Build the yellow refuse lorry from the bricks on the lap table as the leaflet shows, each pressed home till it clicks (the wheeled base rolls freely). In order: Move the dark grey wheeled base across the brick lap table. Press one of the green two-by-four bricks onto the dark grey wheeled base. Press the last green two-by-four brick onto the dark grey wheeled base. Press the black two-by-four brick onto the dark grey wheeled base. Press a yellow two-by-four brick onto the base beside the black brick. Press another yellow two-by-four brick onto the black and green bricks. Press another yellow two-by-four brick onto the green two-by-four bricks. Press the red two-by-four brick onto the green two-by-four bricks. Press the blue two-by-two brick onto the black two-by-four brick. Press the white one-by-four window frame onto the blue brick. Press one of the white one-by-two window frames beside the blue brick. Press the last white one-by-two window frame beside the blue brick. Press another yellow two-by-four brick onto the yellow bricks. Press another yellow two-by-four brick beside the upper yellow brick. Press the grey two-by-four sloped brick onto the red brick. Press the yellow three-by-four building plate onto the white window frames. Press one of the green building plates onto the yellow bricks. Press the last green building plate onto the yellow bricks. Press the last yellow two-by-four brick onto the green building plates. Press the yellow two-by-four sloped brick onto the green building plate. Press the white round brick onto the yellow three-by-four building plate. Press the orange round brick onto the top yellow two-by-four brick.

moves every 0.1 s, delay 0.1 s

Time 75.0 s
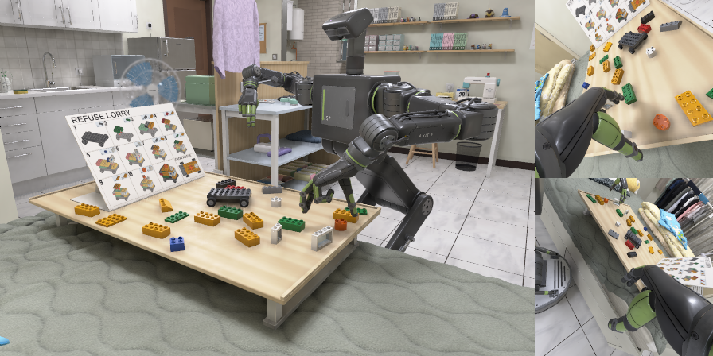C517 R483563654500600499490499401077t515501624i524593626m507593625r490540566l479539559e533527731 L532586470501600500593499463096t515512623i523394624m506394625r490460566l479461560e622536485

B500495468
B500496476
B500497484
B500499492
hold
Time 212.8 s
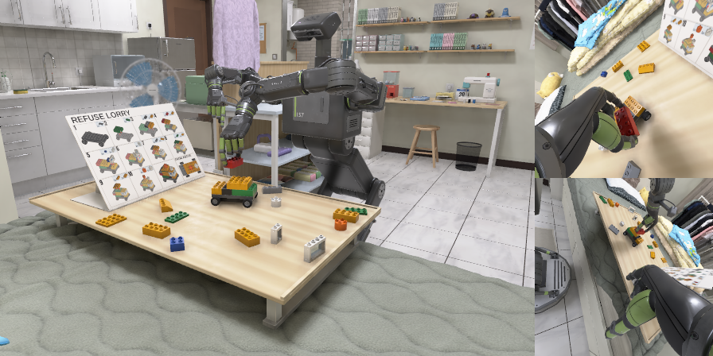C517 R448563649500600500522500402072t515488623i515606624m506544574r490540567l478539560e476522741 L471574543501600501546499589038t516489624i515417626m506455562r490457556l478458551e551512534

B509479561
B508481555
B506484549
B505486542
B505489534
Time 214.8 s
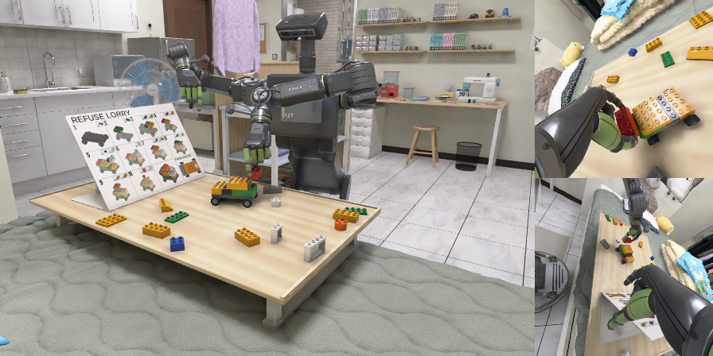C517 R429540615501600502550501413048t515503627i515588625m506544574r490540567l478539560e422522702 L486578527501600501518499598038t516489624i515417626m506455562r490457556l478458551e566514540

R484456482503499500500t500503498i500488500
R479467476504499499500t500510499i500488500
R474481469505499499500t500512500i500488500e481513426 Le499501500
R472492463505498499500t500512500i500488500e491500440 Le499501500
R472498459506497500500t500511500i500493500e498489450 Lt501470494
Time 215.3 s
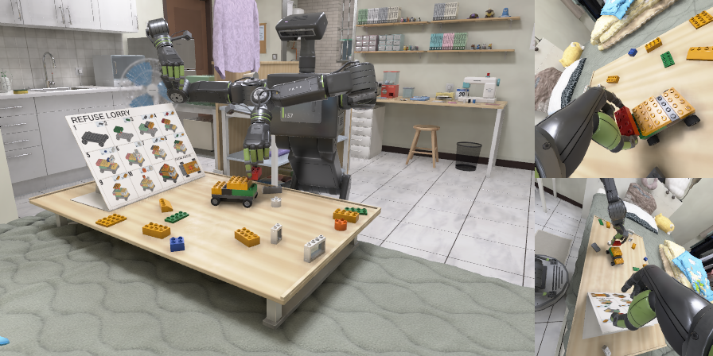C517 R417522602504600508552505415028t515514624i515569625m506544574r490540567l478539560e406530666 L486578527501600501518499598038t516489624i515417626m506455562r490457556l478458551e566514540

R474501456507496500500t500510500i500495500e502481458
R477502454507496500500t500510500i500497500e505474458
R482502452507497501500t500510500e509471454
R489504449507496500500t500506499i501491498m500500499r500500499l501500499e515470451
R499510451508496500500t500503500i500499500m499500500e519474452
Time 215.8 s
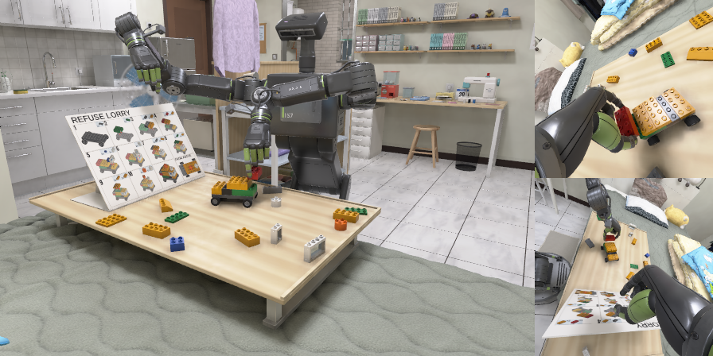C517 R404524577506597522558515420008t515530624i515562625m506544574r490540567l478539560e407519640 L486578527501600501518499598038t515489624i515417626m506455562r490457556l478458551e566514540

R507516455508497501500t501507498i501492498m500500499r500500499e521484455
R515524461506497502500t502517495i503485494m500500497r500500497l500500497
R521532466506497501500t500500501i500504501m500500501r500500501l500500501
R525534470506497500500i498510503r500500501l500500501
R530532473505497501500t499493502m500500502
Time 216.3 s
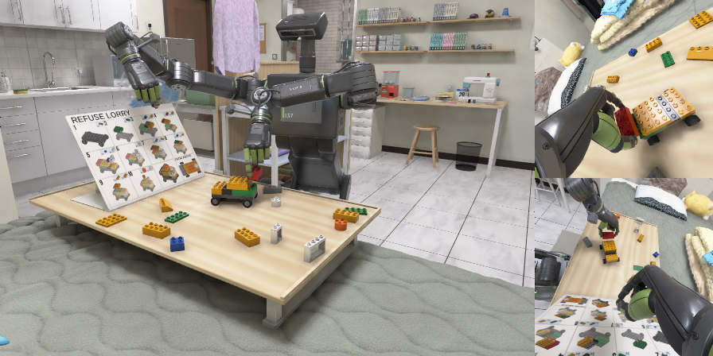C517 R410536555505593536563526427000t516537623i517555624m506544573r490540565l479539559e417514617 L486578527501600501518499598038t515489624i515417626m506455562r490457556l478458551e566514540

R535529476505498501500
R538528478505498500500
R541526480505498500500e512510481
R542525482505498500500
R543525484504498500500
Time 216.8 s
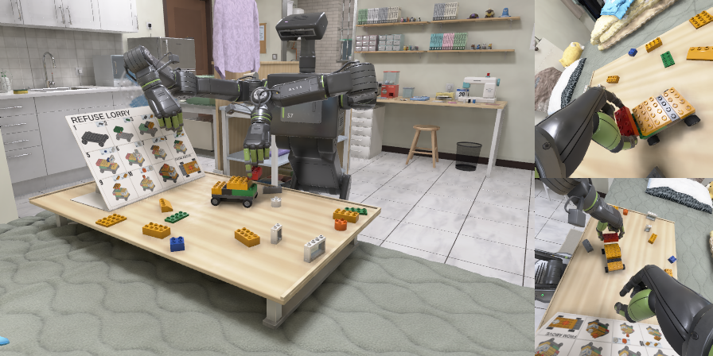C517 R430553542502589546566533433005t515532624i515561626m506544575r490540566l479539559e423521606 L486578527501600501518499598038t515489624i515417626m506455562r490457556l478458551e566514540

R544525486504498500500
R543526488504498500500
R541528489503498500500
R536530491503499500500
R528531494e510513490
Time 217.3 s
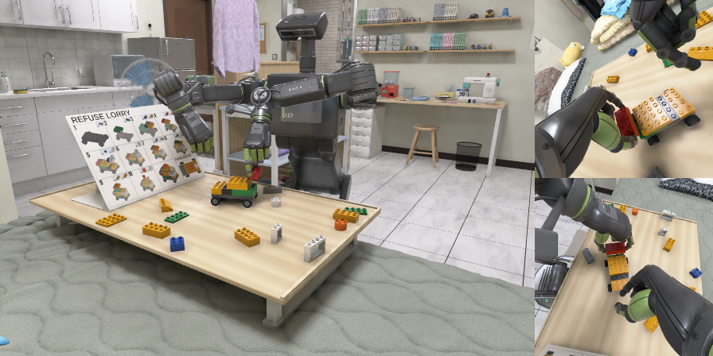C517 R452568535500585553569538439005t515532624i515561626m506544575r490540566l479539559e430529596 L486578527501600501518499598038t515489624i515417626m506455562r490457556l478458551e566514540

R516527498501500500500
R505520500
R501511501
Lt503470495
hold
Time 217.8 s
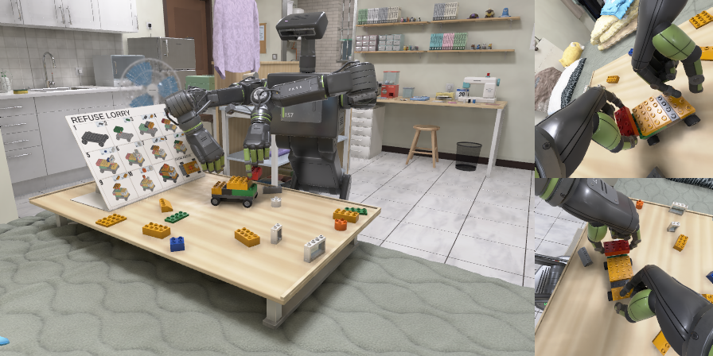C517 R458580534500584555569539439005t515532624i515561626m506544575r490540566l479539559e433535594 L486578527501600501518499598038t515489624i515417626m506455562r490457556l478458551e566514540

hold
hold
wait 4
R502498502 L501498502
hold
L501498501
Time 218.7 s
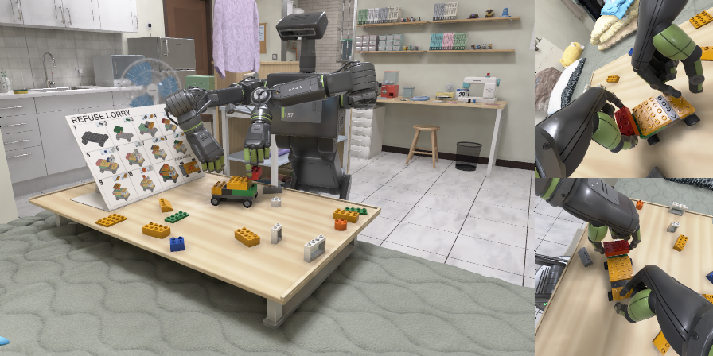C517 R458579534500584555569539439005t515532624i515561626m506544575r490540566l479539559e433535594 L486578527501600501518499598038t516489625i515417626m506455562r490457556l478458551e566514540

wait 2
R503510498500499501500 L503506500499500499500
R504520496500498501500 L504514499
R503522496500498500500 L502516499
R501517498 L501511500500500500500
R501509501 L501506501
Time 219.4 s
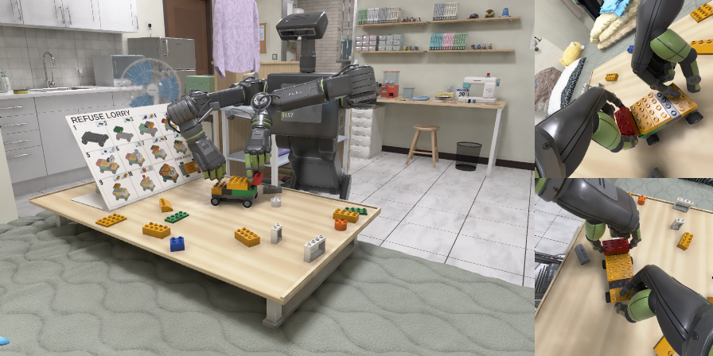C517 R459586532499584555570540441005t515532624i515561626m506544575r490540566l479539559e435538593 L487582527502600500518499598038t516489625i515417626m506455562r490457556l478458551e566516540

Ri500501500
L501499501
Ri500504500
hold
Ri499504501
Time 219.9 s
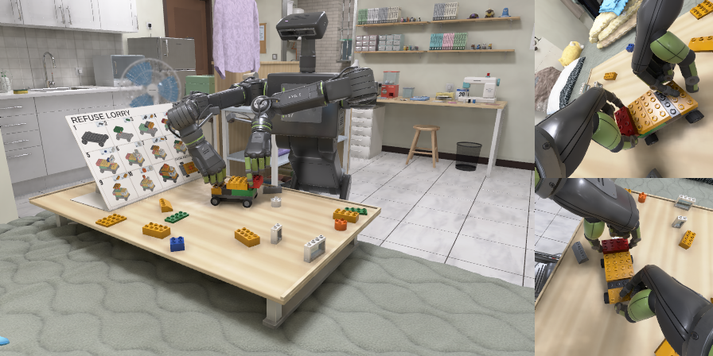C517 R459588532499584554570539441005t515532624i516559625m506544575r490540566l479539559e435539593 L487584527502600501518499598038t516489625i515417626m506455562r490457556l478458551e565518540

Ri499504501
hold
Ri499505501
Ri499505502
hold
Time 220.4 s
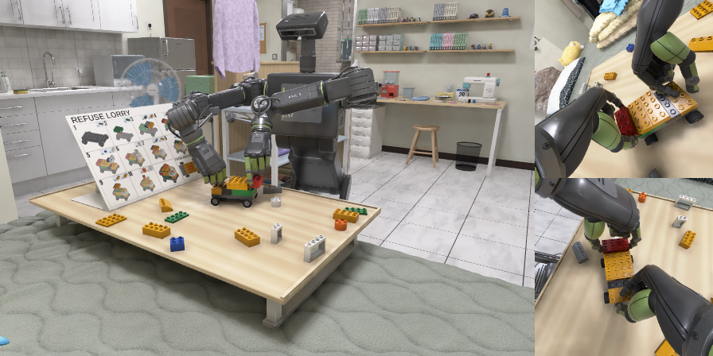C517 R459588532499584554570539441005t515532624i516560625m506544575r490540566l479539559e435539593 L487584527502600500518499598038t516489625i515417626m506455562r490457556l478458551e565518540

L499500501
Ri499506501 L498500500501500501500
L499500500
L500500500500500501500
Ri499507502 L501501501
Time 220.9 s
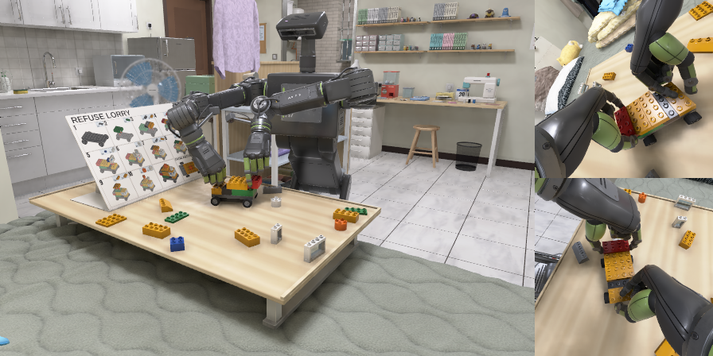C517 R459588532499584554570539441005t515532624i516560625m506544575r490540566l479539559e435539593 L486585527501600501519498598038t516489625i515417626m506455562r490457556l478458551e565518540

L501501501
L501503501
Ri499508501 L501505501
L501505502
L501507502
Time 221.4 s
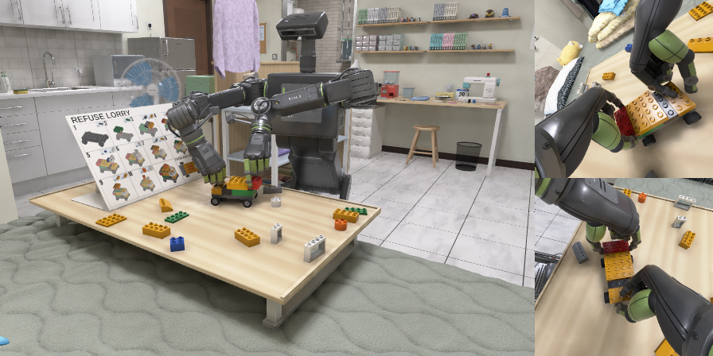C517 R459588532499584554570539441005t515532624i516561625m506544575r490540566l479539559e435539593 L486585527500600501519499598038t516489625i515417625m506455562r490457556l478458551e565519540

hold
Ri498508502
R501501501
hold
hold
Lt502467493i503532493
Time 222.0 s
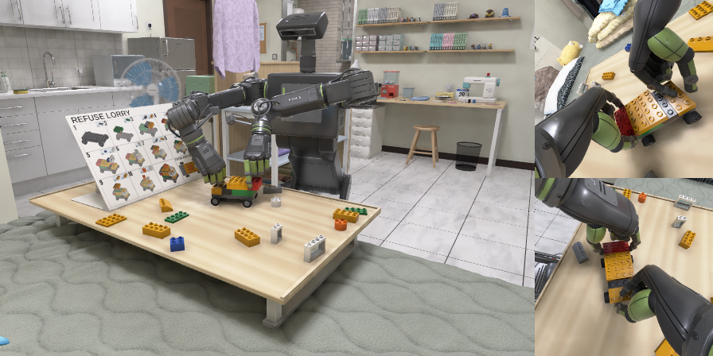C517 R459588532499584554570539441005t515532624i515561625m506544575r490540566l479539559e435539592 L486586527500600501518499598038t515489625i515417625m506455562r490457556l478458551e565519540

R501502501 Lt502465492i503534492
Ri498509501 Li504535492
Lt503465492
hold
hold
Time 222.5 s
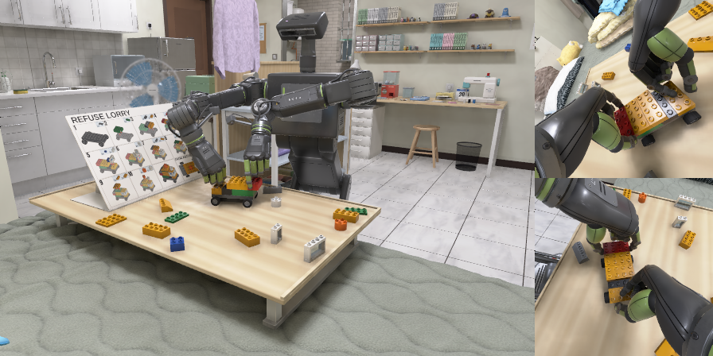C517 R459588532499584554570539441005t515532624i515561625m506544575r490540566l479539559e436539592 L486586527500600501518499598038t515489624i515417625m506455562r490457556l478458551e565519540

R501502501i498510502 L502505502e498499501
L502507502
L502507502
L502508502
hold
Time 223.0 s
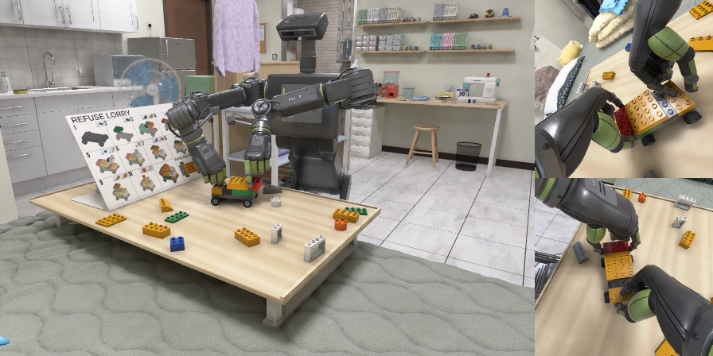C517 R459588532499584554570539441006t515532624i515561625m506544575r490540566l479539559e436540592 L487586527500600500518499598038t515489624i516417625m506455562r490457556l478458551e565518540

Ri498510502
L501508502
R500503501
hold
hold
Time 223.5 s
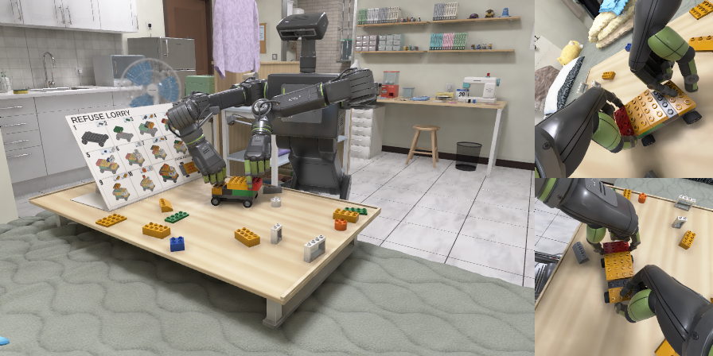C517 R459588532499584554570539441006t515532624i515561625m506544575r490540566l479539559e436540592 L487586527500600501518499598038t515489624i515417625m506455562r490457556l478458551e565519540

hold
Ri498511502 L502504501t501482498i501518498
L502500500500500500500t500499500i500501500
R500503501500500501500 L502499500t500502500i500498500
Lt500504500i500496500
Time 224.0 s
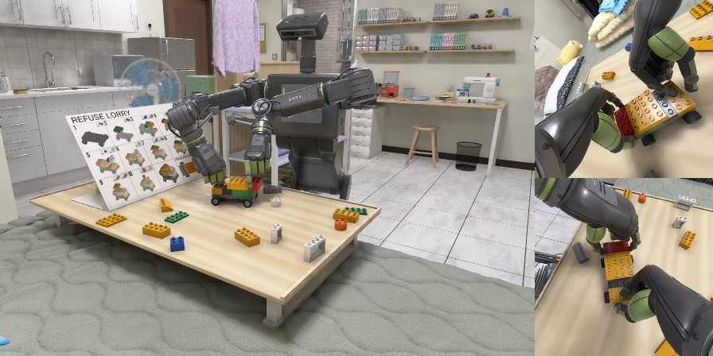C517 R459588532499584554570539441005t515532624i516561625m506544575r490540566l479539559e436540592 L487586527500600501518499598039t515490624i515416625m506455562r490457556l478458551e565518540

R500501501 Lt500511500i500491500m500501503r500501502l500501501
R501498501 Li500491500m500501507r500504503l500500503
R501495501i498511502 L500499500t500505500i500497500m500502507r500501505l500501504
R501491502500500500500 L500497500t500499500m500500506r500501503
R501486502 L501486501m500500505r500499505l501503504
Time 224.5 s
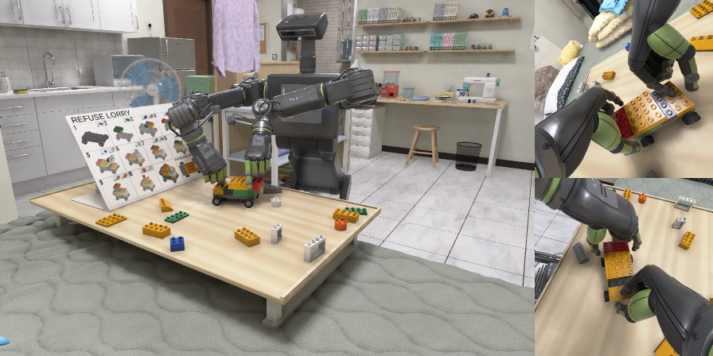C517 R459587532499584554570539441008t515532624i515566627m506544575r490540566l479539559e435539593 L487586527500600501518499598054t515501624i515406626m506457569r490460559l478459554e565518540

R501481501i500497499 L504474501l501502503
R501477501i501492498 L517468500500504500500m500500502r500499503l501501503
R502476501t500495500i501497498e502487498 L531468498500507500500m500500501r500500502
R502479501t500484500i500512499e501487498 L543476497500510500500e551486497
R501486501i500513500 L549484498500512500500r500501501l500500501e558490500
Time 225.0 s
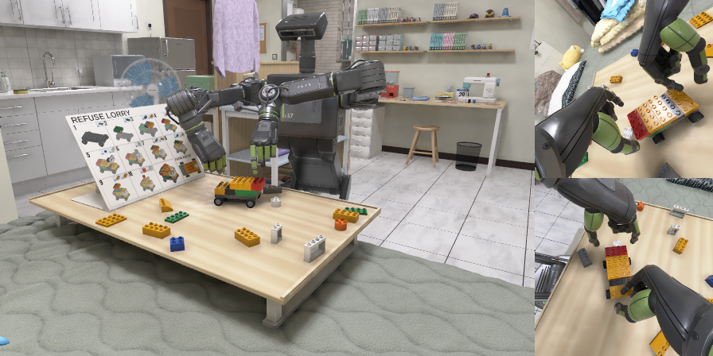C517 R459577532499584554570539441009t515531624i515565626m506544575r490540566l479539559e435534592 L494574526500600500524500597052t515499624i515408626m506457574r490459565l479461559e575512539

R501492501 L551489500501512500500r500501501
Rt500496500 L551491502501512499500
L551491504500513499500
L551491506500513500500
L551491508501513500500e561506525
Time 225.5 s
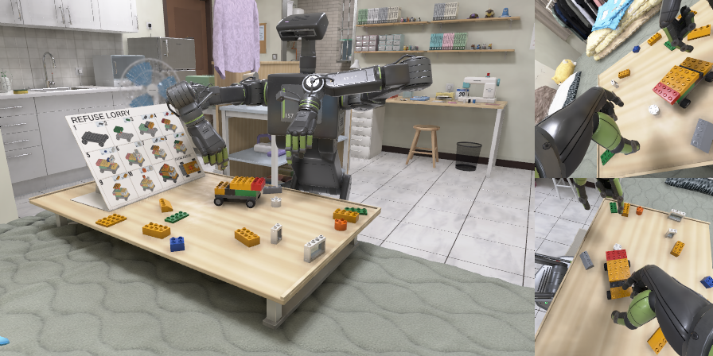C517 R459574532499584554570539441030t515515624i515578626m506544575r490540566l479539559e435532592 L521567525500600500546500589052t515499624i515408626m506457574r490460566l479461560e609510542

L550491509501513500500
L550492511501513500500
L549492513501513499500
L548491515500513499500
L548491517500513500500
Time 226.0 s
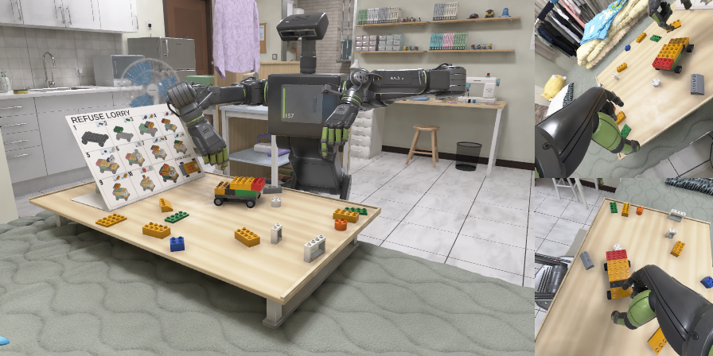C517 R459574532499584554570539441031t515515624i515578626m506544575r490540566l479539559e435532592 L549563530500600500566500575052t515499624i515408626m506457574r490460566l479461560e642517559

L547491519501512500500
L547491521501513499500
L546491523500513499500
L545491525500513500500
L544492526501513499500
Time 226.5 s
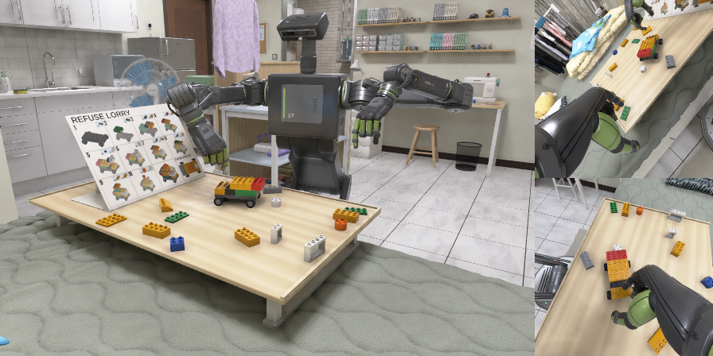C517 R459574532499584554570539441031t515515624i515578626m506544575r490540566l479539559e435532592 L575559541499600499582501557052t515499624i515408626m506457574r490460566l479461560e661532586

L543493527501512499500e505529537
L540497527501512499500
L535503526501511499500
L525509519502508499500
L514512512502504499500
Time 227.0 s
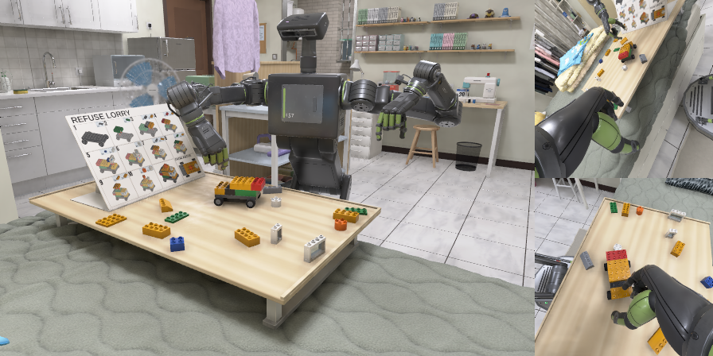C517 R459574532499584554570539441031t515515624i515578626m506544575r490540566l479539559e435532592 L598557555499600498593501537052t515499624i515408626m506457574r490460566l479461560e664548609

L506508506501502499500
hold
hold
hold
hold
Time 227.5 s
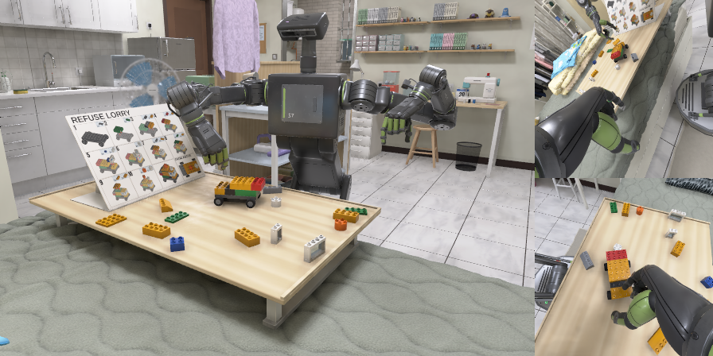C517 R459574532499584554570539441031t515515624i515578626m506544575r490540566l479539559e435532592 L602561558500600500595500533052t515499624i515408626m506457574r490460566l479461560e664551614

hold
R498500501 L498499501
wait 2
R499499501
hold
B500500501
B502503506
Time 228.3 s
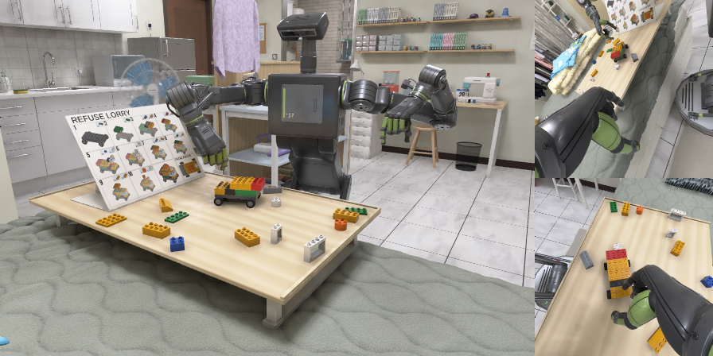C517 R459574532499584554570539441031t515515624i515578626m506544575r490540566l479539559e435532592 L602561557500600500595500533052t515499624i515408626m506457574r490460566l479461560e664550614

B507509517
B511516529
B515523540
B518529550
B521534559
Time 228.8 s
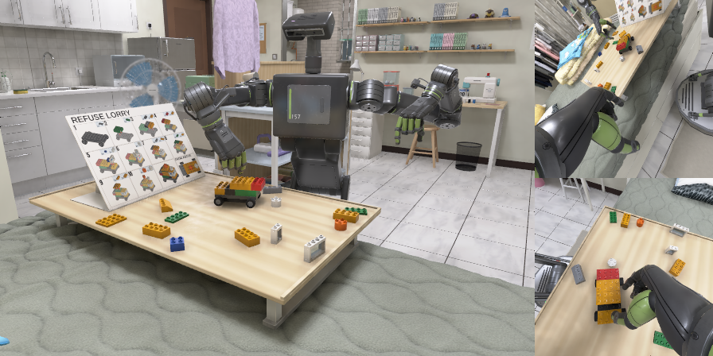C517 R476574517493584554576539448031t515515624i515578626m506544575r490540566l479539559e444532577 L615561557500600500591500542052t515499624i515408626m506457574r490460566l479461560e671550618

B524537565
B526540571
B526542575
B526544576
B527544576
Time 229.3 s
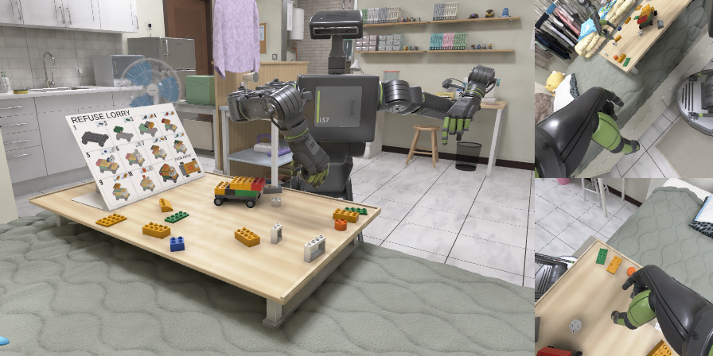C517 R529574485479584550587539470031t515515624i515578626m506544575r490540566l479539559e481532537 L653561560500600500576500565052t515499624i515408626m506457574r490460566l479461560e689550633

B526542574
B524539569
B522536563
B520531555
B517525546
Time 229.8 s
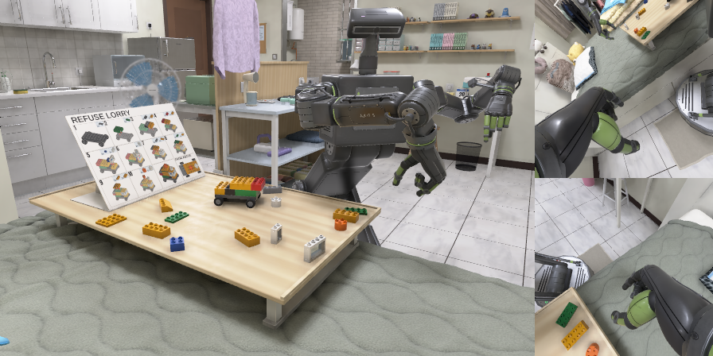C517 R583574470467584544591540492031t515515624i515578626m506544575r490540566l479539559e529532505 L685561572500600500559500581052t515499624i515408626m506457574r490460566l479461560e704551655

B513519536
B509513524
B504507512
hold
hold
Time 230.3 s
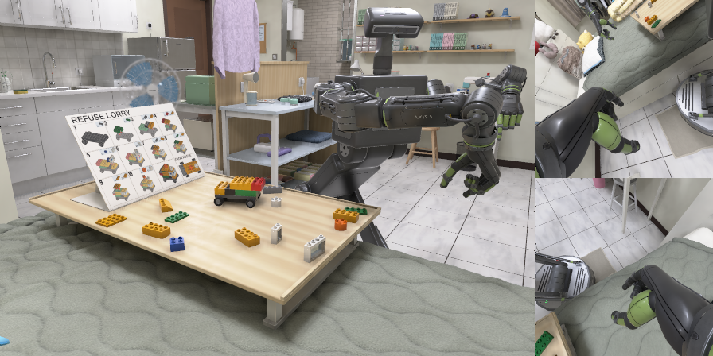C517 R611574467462584539592540503031t515515624i515578626m506544575r490540566l479539559e552532496 L700561581500600500548500588052t515499624i515408626m506457574r490460566l479461560e708550665

hold
hold
hold
hold
hold
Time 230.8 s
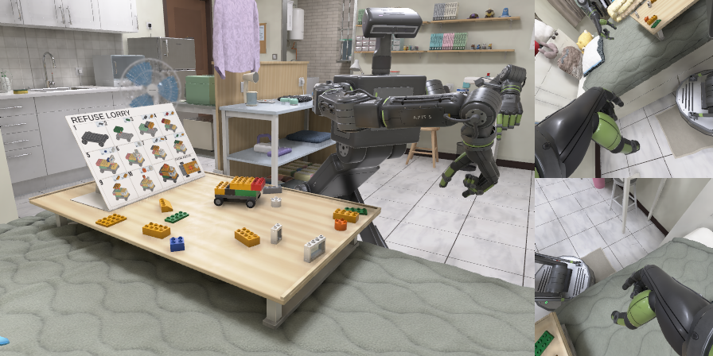C517 R610574467463584539592540503031t515515624i515578626m506544575r490540566l479539559e553532496 L700561581500600500548500588052t515499624i515408626m506457574r490460566l479461560e708550665

R497497500
R491490500499504499500
R483483499499508499500
R472484497498512498500
R464490497497516498500
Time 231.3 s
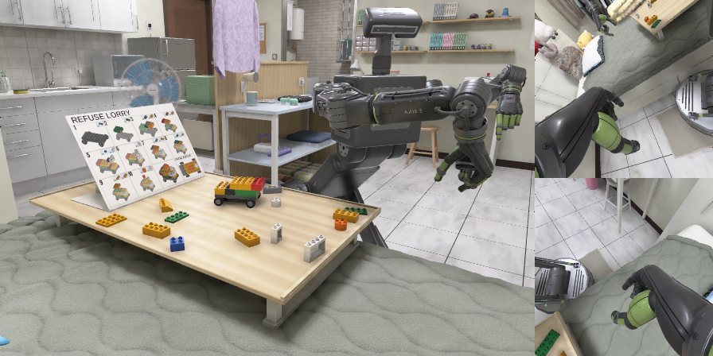C517 R605569467467585541592539495031t515515624i515578626m506544575r490540566l479539559e547531496 L699561581500600500548500588052t515499624i515408626m506457574r490460566l479461560e708550665

R461496497497518498500
R461500496497518498500
R461502496497518498500e452502514
R461502497497518498500e454501517
R461501497497518499500e458502519
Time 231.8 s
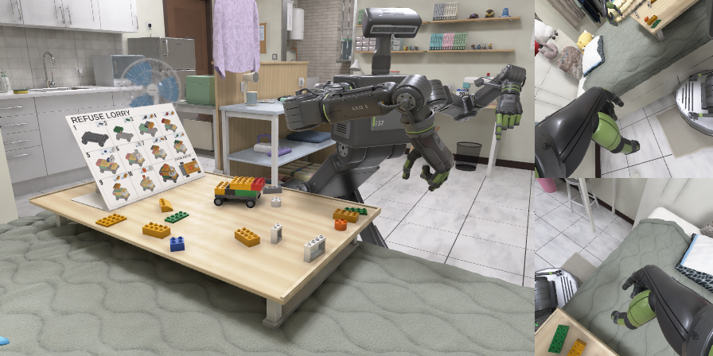C517 R585569465485589544586534462031t515515624i515578626m506544575r490540566l479539559e520532501 L699561581500600500548500588052t515499624i515408626m506457574r490460566l479461560e708550665

R461502497497518499500e461500520
R462502497497518499500 L500499500
R462502497497518500500
R462502497496518500500
R462502497496518500500
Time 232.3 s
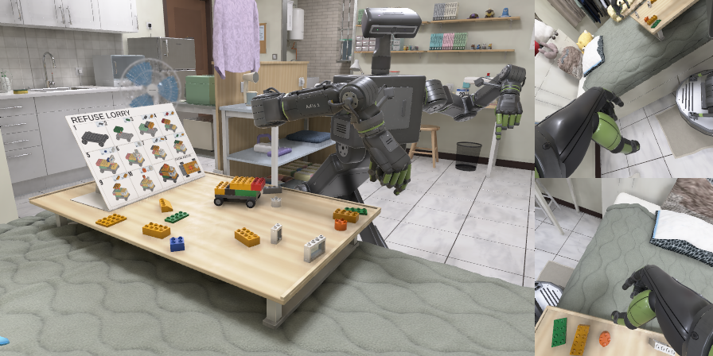C517 R565570463501591541568529433031t515515624i515578626m506544575r490540566l479539559e499533512 L699561581500600500548500588052t515499624i515408626m506457574r490460566l479461560e708550665

R462502497497518500500
R462501497497518501500
R462502497496518501500
R463502498496518501500
R463502498497518502500
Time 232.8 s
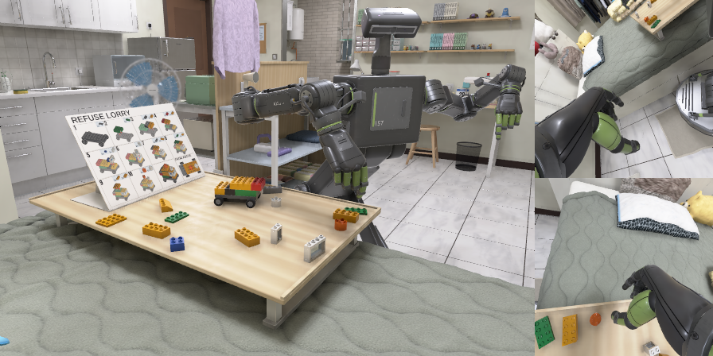C517 R544571462513594531540524412031t515515624i515578626m506544575r490540566l479539559e485532527 L699561582500600500548500588052t515499624i515408626m506457574r490460566l479461560e708550665

R463502497497518502500
R463502497497518502500
R464502497497517502500
R464502497498518503500
R464502497498518503500
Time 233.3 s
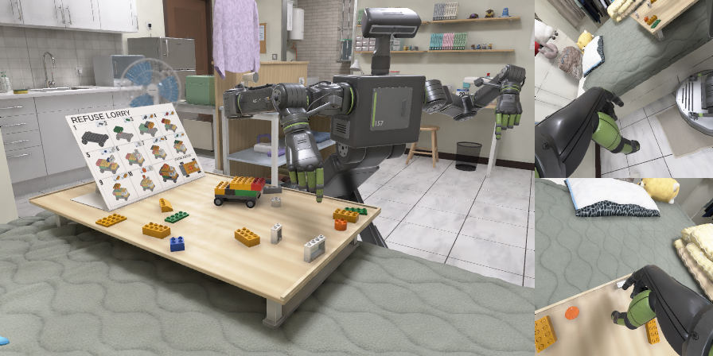C517 R524573460519596521507520402031t515515624i515578626m506544575r490540566l479539559e477531539 L699561582500600500548500587052t515499624i515408626m506457574r490460566l479461560e708550665

R464502497497518503500
R463503497497518503500
R464502497498518503500
R464502497498518503500
R465502497499518504500
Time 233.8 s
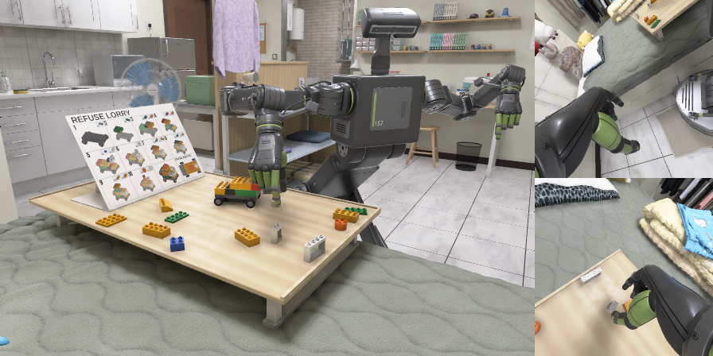C517 R503574459519598510472515405031t515515624i515578626m506544575r490540566l479539559e473530548 L699561582500600500548500588052t515499624i515408626m506457574r490460566l479461560e708550665

R465502497499518504500
R465502497499518504500
R464503497499518504500
R464502497499518504500
R465502496500518504500
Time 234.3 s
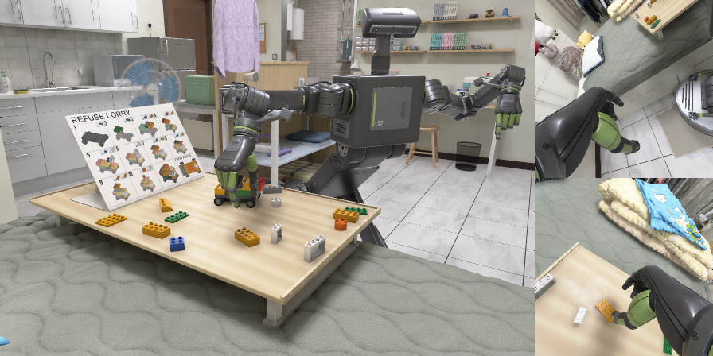C517 R483576457514599502441510420031t515515624i515578626m506544575r490540566l479539559e472529550 L699561582500600500548500588052t515499624i515408626m506457574r490460566l479461560e708550665

R466502496500518504500
R466502496500518504500
R465502497501518504500
R465503496501518504500
R465503496501518504500
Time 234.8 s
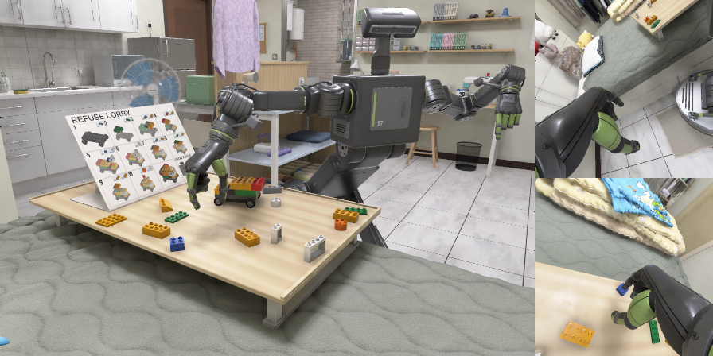C517 R462577456507600499417506445031t515515624i515578626m506544575r490540566l479539559e473530547 L699561582500600500548500588052t515499624i515408626m506457574r490460566l479461560e708550665

R466504496501518504500
R467508496501517504500
R470512497501516503500
R479516497501512503500
R488516498501507502500
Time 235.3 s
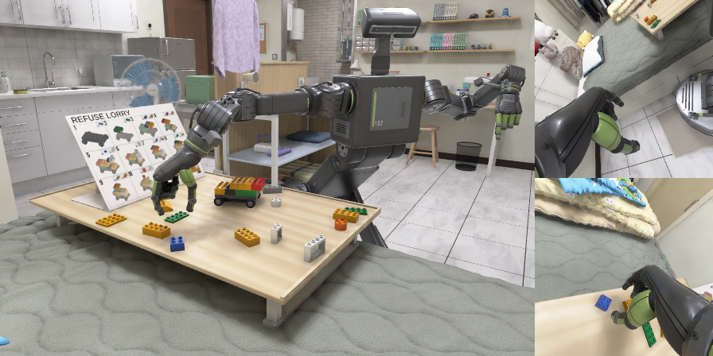C517 R444582454501600500403501474031t515515624i515578626m506544575r490540566l479539559e478533538 L699561582500600500548500588052t515499624i515408626m506457574r490460566l479461560e708550665

R495510499e502500495
Re500498499
hold
hold
hold
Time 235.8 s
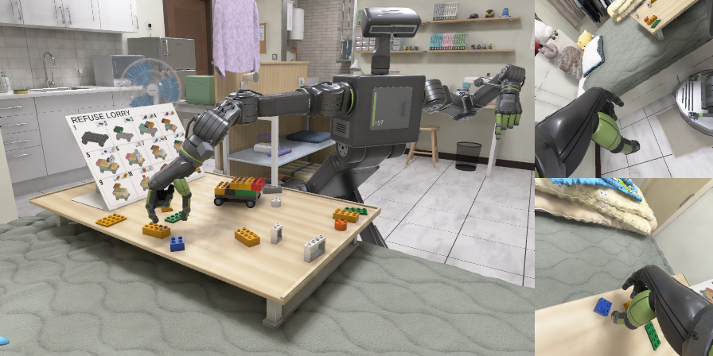C517 R441586454500600500402500478031t515515624i515578626m506544575r490540566l479539559e479534535 L699561582500600500548500588052t515499624i515408626m506457574r490460566l479461560e708550665

hold
hold
hold
R502499499
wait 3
R505508499
R508518498500498500500
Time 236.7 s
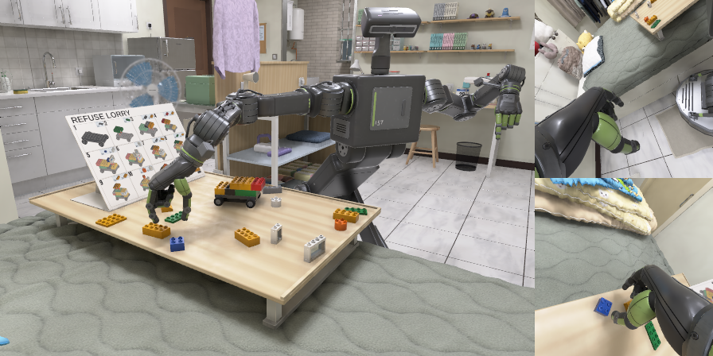C517 R442586453500600500402500478031t515515624i515578626m506544575r490540566l479539559e479534535 L699561582500600500548500588052t515499624i515408626m506457574r490460566l479461560e708550665

R509525497500497500500
R508526497
R506522498500499501500
R503515499
R501507499
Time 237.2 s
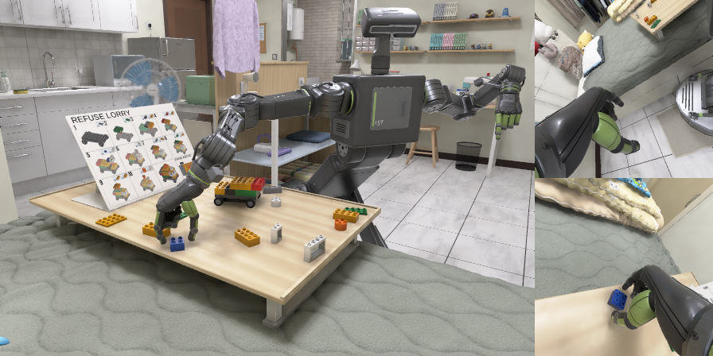C517 R445599453499600500403500475031t515515624i515578626m506544575r490540566l479539559e480536534 L699561582500600500548500588052t515499624i515408626m506457574r490460566l479461560e708550665

hold
hold
Rt500506500i500495500
hold
Rt500506500i500494500
Rt500504500i500494500
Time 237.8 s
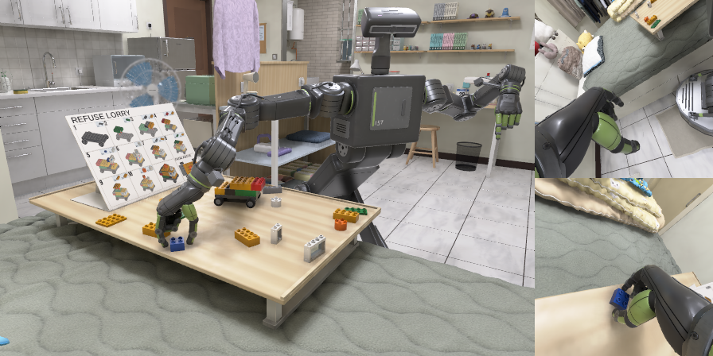C517 R445601452500600500403500475025t515519624i515574626m506544574r490540566l479539559e480537533 L699561582500600500548500588052t515499624i515408626m506457574r490460566l479461560e708550665

Rt500504500i500494500
Rt500504500i500494500
Rt500504500i500494500
Rt500504499i500494499
Rt501515496i502484495m500500497r500501498l500500498
Rt502526491i504475490r500500497
Rt503529490i505473489m500500497r500500497l501500497
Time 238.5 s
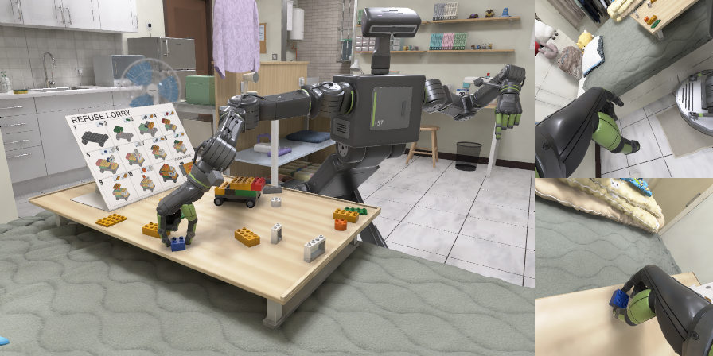C517 R445600452500600500403500475016t515524624i515566626m506544574r490540565l479539559e480537533 L699561582500600500548500588052t515499624i515408626m506457574r490460566l479461560e708550665

R501499500t503530490i505473489m500500497r500500497
Rt503529490m500500497r500500497l501501498
Ri497472488m500500497r500500497l500500498
Rt509527491m500500497r500500497l500500498
R502497500500499500500t512527491m500500497l500500498
